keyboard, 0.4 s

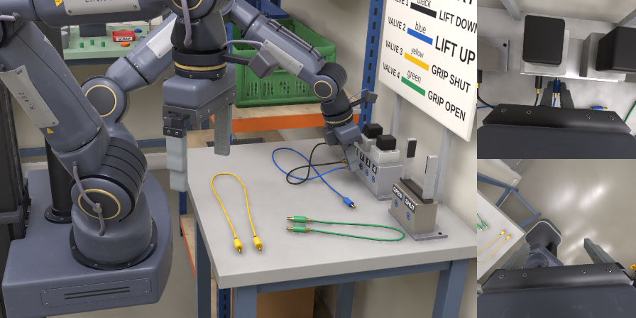R -44 333 727, 0 100 0, -41 0 -91, 110. L 280 615 1341, 33 94 7, 23 -1 -97, 13. Base. Camera 663, 0 41 91, 100 -1 0

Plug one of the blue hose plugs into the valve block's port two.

R> a1 L> d8 r1 w2 x13
